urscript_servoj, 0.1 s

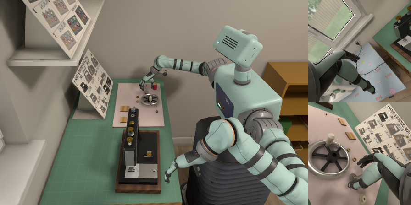R joints -13 57 32 96 99 -75 -7, 371 -569 60, 0 1 -100, 99 17 0, 54, tips 12 6 105, 20 72 106, 5 73 106. L joints 15 93 31 125 122 -106 74, 413 362 343, 0 0 -100, -100 0 0, 81, tips 13 10 103, 18 -89 104, 3 -90 105. Torso joints 189. Base. Camera 604 809 966, -16 -79 -59, -98 18 3
servoj([-0.2323, 0.9956, 0.5532, 1.6783, 1.7319, -1.3049, -0.1143]) # right
rq_move(85) # right
set_thumb([0.012, 0.006, 0.105]) # right
set_index([0.020, 0.072, 0.106]) # right
set_middle([0.005, 0.073, 0.106]) # right
servoj([0.2544, 1.6270, 0.5372, 2.1859, 2.1238, -1.8505, 1.2916]) # left
rq_move(0) # left
set_thumb([0.013, 0.010, 0.103]) # left
set_index([0.018, -0.089, 0.104]) # left
set_middle([0.003, -0.090, 0.105]) # left
set_torso([0.189])
set_base([0.000, 0.000, 0.0000])

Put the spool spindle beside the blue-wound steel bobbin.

servoj([-0.2087, 0.9930, 0.5442, 1.6238, 1.7345, -1.3021, -0.1593]) # right
rq_move(84) # right
set_middle([0.005, 0.072, 0.106]) # right
servoj([0.2540, 1.6272, 0.5378, 2.1858, 2.1245, -1.8513, 1.2919]) # left
set_base([0.000, 0.000, 0.0002])
